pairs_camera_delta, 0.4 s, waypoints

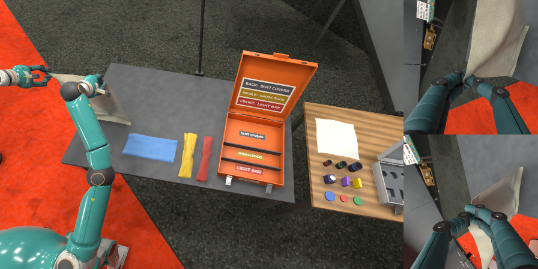R -441 -226 911, -4 -36 93, -30 89 33, 0, tips 0 2 143, 12 -2 144, -12 3 146. L -677 -262 918, 23 -32 92, 1 95 33, 0, tips 0 0 144, 12 -5 147, -12 -4 147. Base. Camera 1124, 5 -46 -89

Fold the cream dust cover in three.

R: position x=-1 y=+20 z=-3 rotation rx=+0.1 ry=+0.0 rz=+0.0 grip=+1 thumb thumb_x=+0 thumb_y=+23 thumb_z=-17 index index_x=+0 index_y=-16 index_z=-10 middle middle_x=+0 middle_y=-22 middle_z=-12 | L: position x=-1 y=+20 z=-3 grip=+1 thumb thumb_x=+0 thumb_y=-27 thumb_z=-19 index index_x=+0 index_y=+24 index_z=-14 middle middle_x=+0 middle_y=+23 middle_z=-13 | base forward=+0 left=+0 turn_left=+0.0
